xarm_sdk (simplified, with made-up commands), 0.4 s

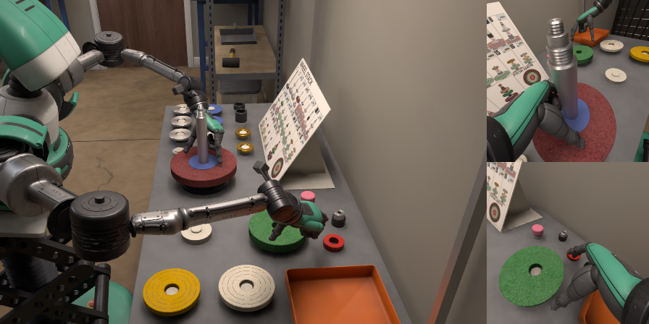R 671 -286 862, -7 34 -94, 98 20 0, 96, tips 15 -12 123, 24 105 124, 6 106 125, -10 40 66, -21 39 60. L 503 89 873, -33 -36 -87, -79 61 4, 72, tips 15 13 123, 15 -105 124, 6 -44 76, -10 -40 66, -21 -39 60. Base. Camera 371 -1066 1574, 18 83 -53, 98 -21 0
right.set_servo_cartesian([670.7, -285.8, 861.9, -179.9, -20.1, 101.7])
right.set_gripper_position(850)
right.move_thumb(15.0, -12.2, 123.0)
right.move_index(24.0, 105.5, 124.4)
right.move_middle(5.9, 106.3, 125.3)
right.move_ring(-9.7, 40.4, 66.2)
right.move_little(-21.5, 38.7, 60.2)
left.set_servo_cartesian([502.6, 89.5, 872.6, 177.1, -29.0, -126.3])
left.set_gripper_position(637)
left.move_thumb(14.9, 12.6, 122.9)
left.move_index(15.3, -104.9, 124.0)
left.move_middle(6.4, -43.8, 76.3)
left.move_ring(-9.9, -40.5, 66.2)
left.move_little(-21.0, -39.5, 59.5)
base.move(0.0, 0.0, 0.0)

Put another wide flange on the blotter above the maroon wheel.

right.set_servo_cartesian([670.8, -286.0, 862.2, -180.0, -20.1, 101.7])
right.move_thumb(15.5, -12.6, 123.4)
right.move_index(23.9, 105.5, 124.6)
right.move_middle(5.5, 106.3, 125.3)
right.move_ring(-9.8, 40.6, 66.2)
right.move_little(-21.3, 38.7, 60.4)
left.set_servo_cartesian([505.8, 164.2, 892.2, 177.8, -28.9, -126.6])
left.set_gripper_position(561)
left.move_thumb(14.9, 4.3, 125.0)
left.move_index(15.4, -96.7, 126.1)
left.move_middle(6.4, -43.4, 73.4)
left.move_ring(-9.9, -40.4, 65.9)
left.move_little(-21.1, -39.3, 59.2)
base.move(0.1, -0.1, 0.0)
